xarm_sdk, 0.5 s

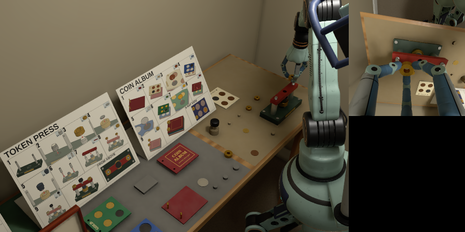R -7 -432 158, 0 0 -100, 86 51 0, 26, tips 0 -21 146, 18 11 145, -19 10 146. Base. Camera 343 1015 1132, 8 -76 -65, -99 -10 0
arm.set_servo_cartesian([-6.5, -432.2, 158.1, 179.8, 0.1, 120.8])
arm.set_gripper_position(155)
arm.move_thumb(0.0, -21.1, 145.6)
arm.move_index(17.8, 10.7, 145.5)
arm.move_middle(-18.5, 9.9, 145.8)
base.move(0.0, 0.0, 0.0)

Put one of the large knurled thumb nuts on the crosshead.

arm.set_servo_cartesian([-21.7, -456.4, 143.2, 180.0, 0.1, 123.2])
arm.set_gripper_position(67)
arm.move_thumb(0.0, -7.1, 139.5)
arm.move_index(0.8, -1.3, 136.5)
arm.move_middle(0.4, 0.1, 135.9)
